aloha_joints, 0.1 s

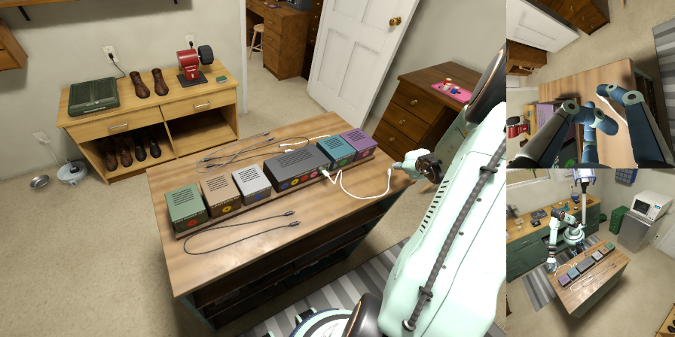R joints 64 34 114 136 25 35, 306 -544 943, 50 -54 -68, -46 50 -73, 28, tips 0 28 102, 16 9 147, -17 9 147. Torso joints 279. Base. Camera 43 176 1527, 60 -28 -75, -43 -90 0
[1.109, 0.594, 1.983, 2.382, 0.430, 0.608, 0.20, 0.000, 0.028, 0.102, 0.016, 0.009, 0.147, -0.017, 0.009, 0.147, 0.279, 0.000, 0.000, 0.000]

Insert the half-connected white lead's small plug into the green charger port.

[1.103, 0.628, 1.981, 2.435, 0.451, 0.554, 0.20, 0.000, 0.028, 0.102, 0.016, 0.010, 0.147, -0.017, 0.009, 0.147, 0.279, 0.000, 0.000, 0.000]
